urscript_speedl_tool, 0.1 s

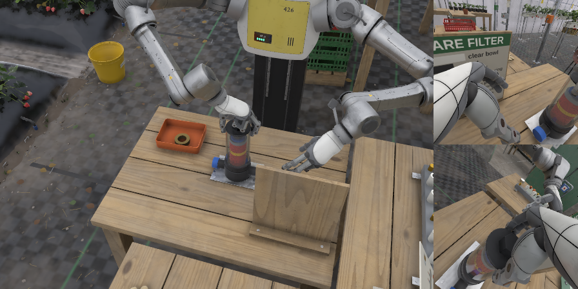R 44 963 963, -1 100 1, 99 1 -13, 74, tips 11 6 134, 26 96 135, 7 96 136, -11 47 60. L 217 983 854, -55 76 34, 53 0 85, 85, tips 10 0 134, 25 -101 136, 7 -101 135, -11 -44 71. Base. Camera 1186, -2 73 68, 100 2 0

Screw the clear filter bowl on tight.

speedl(in_tool([0.002, -0.002, 0.006, 0.00, -0.01, 1.11]), a=5) # right
rq_move(109) # right
set_thumb([0.000, 0.000, 0.000]) # right
set_index([0.000, 0.000, 0.000]) # right
set_middle([0.000, 0.000, 0.000]) # right
set_ring([0.000, 0.000, 0.000]) # right
speedl(in_tool([0.000, 0.000, 0.000, 0.00, 0.00, 0.00]), a=5) # left
rq_move(46) # left
set_thumb([0.000, 0.000, 0.000]) # left
set_index([0.000, 0.000, 0.000]) # left
set_middle([0.000, 0.000, 0.000]) # left
set_ring([0.000, 0.000, 0.000]) # left
set_base([0.000, 0.000, 0.00])
